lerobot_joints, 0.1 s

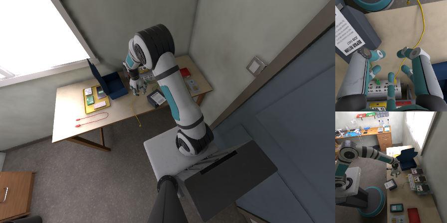R joints -11 39 98 -1 45 -12, 605 106 966, -2 -1 -100, 92 40 -3, 54, tips 0 -35 146, 34 -11 147, 21 28 147, -20 28 146, -34 -11 147. Torso joints 766. Base. Camera 0 159 1692, 41 -21 -89, -44 -90 0
{"j1.pos": -11.2, "j2.pos": 38.7, "j3.pos": 97.5, "j4.pos": -0.7, "j5.pos": 45.0, "j6.pos": -11.7, "grip.pos": 34, "thumb_x.pos": 0.0, "thumb_y.pos": -35.1, "thumb_z.pos": 146.5, "index_x.pos": 33.9, "index_y.pos": -11.0, "index_z.pos": 146.7, "middle_x.pos": 20.7, "middle_y.pos": 28.4, "middle_z.pos": 146.8, "ring_x.pos": -20.5, "ring_y.pos": 28.3, "ring_z.pos": 146.5, "little_x.pos": -33.9, "little_y.pos": -10.9, "little_z.pos": 147.0, "t1.pos": 765.5, "forward.pos": 0.0, "left.pos": 0.0, "turn_left.pos": 0.0}

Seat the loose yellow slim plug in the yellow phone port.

{"j1.pos": -12.9, "j2.pos": 37.2, "j3.pos": 100.0, "j4.pos": -1.2, "j5.pos": 44.7, "j6.pos": -19.1, "grip.pos": 35, "thumb_x.pos": 0.0, "thumb_y.pos": -35.8, "thumb_z.pos": 145.9, "index_x.pos": 34.2, "index_y.pos": -11.2, "index_z.pos": 146.8, "middle_x.pos": 20.8, "middle_y.pos": 28.7, "middle_z.pos": 146.9, "ring_x.pos": -20.6, "ring_y.pos": 28.7, "ring_z.pos": 146.6, "little_x.pos": -33.8, "little_y.pos": -10.8, "little_z.pos": 147.0, "t1.pos": 765.5, "forward.pos": 0.1, "left.pos": 0.0, "turn_left.pos": 0.0}
